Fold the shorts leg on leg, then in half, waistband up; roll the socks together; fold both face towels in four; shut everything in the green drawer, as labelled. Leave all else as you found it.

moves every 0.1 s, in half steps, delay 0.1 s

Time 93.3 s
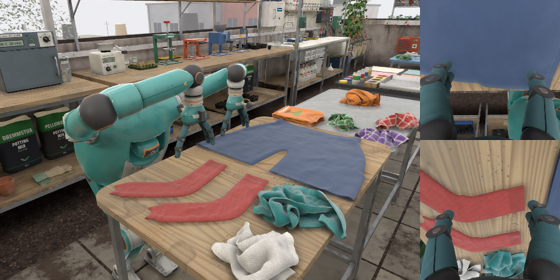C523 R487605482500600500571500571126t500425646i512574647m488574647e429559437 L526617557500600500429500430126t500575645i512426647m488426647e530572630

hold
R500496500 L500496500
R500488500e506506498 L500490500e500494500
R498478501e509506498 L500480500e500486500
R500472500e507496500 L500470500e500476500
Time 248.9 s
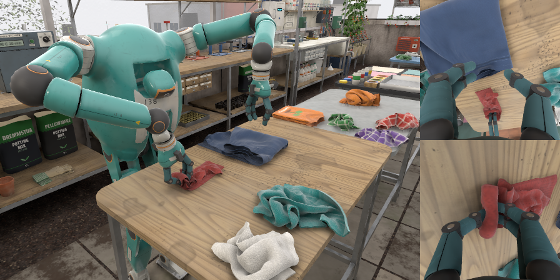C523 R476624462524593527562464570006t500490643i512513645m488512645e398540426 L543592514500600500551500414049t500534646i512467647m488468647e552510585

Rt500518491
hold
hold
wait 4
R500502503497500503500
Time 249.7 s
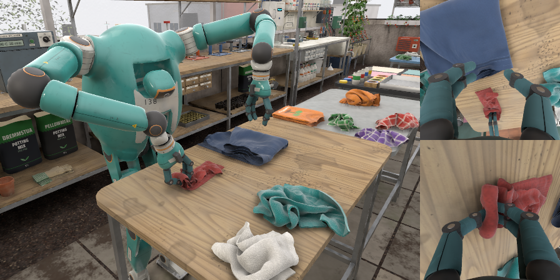C523 R477624463526592529561461569006t500490643i512513645m488512645e397540426 L543592514500600500551500414049t500534646i512467647m488468647e552510585

R501498504494498506500
R503494503494498506500
R503492503494500506500t500519490m500484494
R503490503493500507500i500484493
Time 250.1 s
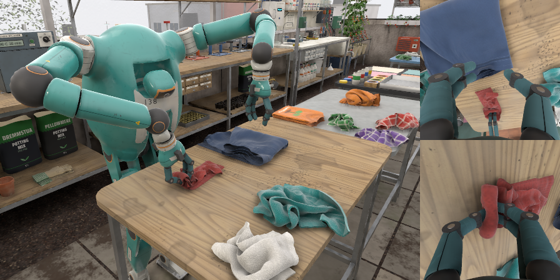C523 R477623463523594526562465571006t500490643i512513645m488512645e399539426 L543592514500600500551500414049t500534646i512467647m488468647e552510585

R503488503493500507500
R503488506491500508500
R503486506490500510500
R504484504487500510500i500484493
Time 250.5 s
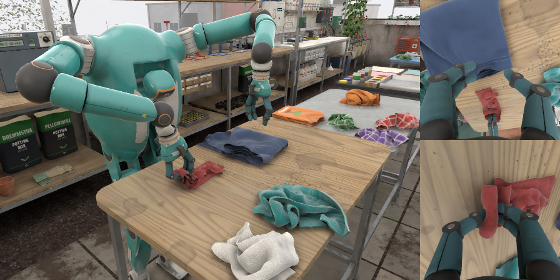C523 R477621464517596520563473573006t500490643i512513645m488512645e404536426 L543592514500600500551500414049t500534646i512467647m488468647e552510585

R506484506487498510500e537476506
R507484507486498511500
R507484510484500515500i500484493
R508484511482500515500
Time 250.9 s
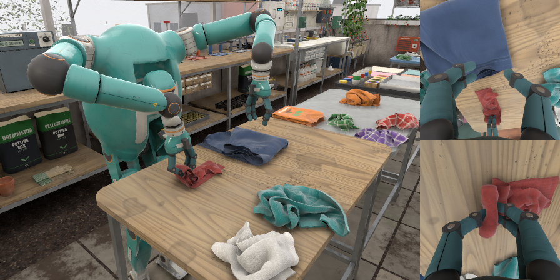C523 R478617465509599511564486575005t500490643i512512645m488512645e413531428 L543592514500600500551500414049t500534646i512467647m488468647e553510585

R510484513482500515500
R511484514482500515500
R513484516480498517500
R514488517479498518500
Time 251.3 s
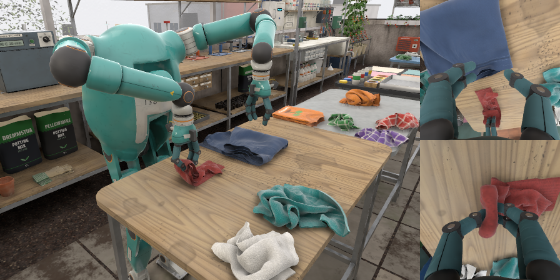C523 R480614467497600496565504576005t500489643i512512645m488511645e426528433 L543592514500600500551500414049t500534646i512467647m488468647e553510585

R514490520479500518500
R514494520480500517500i500484493
R517498520480498517500
R515502518479498518500
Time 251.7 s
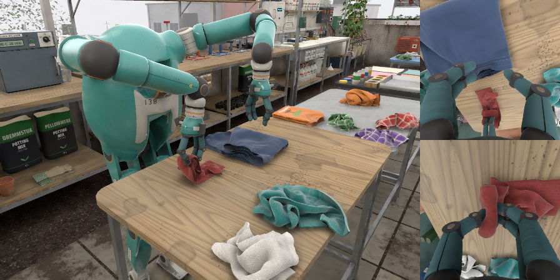C523 R483612471484597481562525575005t500489643i512512645m488511645e440527442 L543592514500600500551500414049t500534646i512467647m488468647e553510585

R514504520477500517500
R514506520480500514500
R514506517482498515500
R513508516483498514500
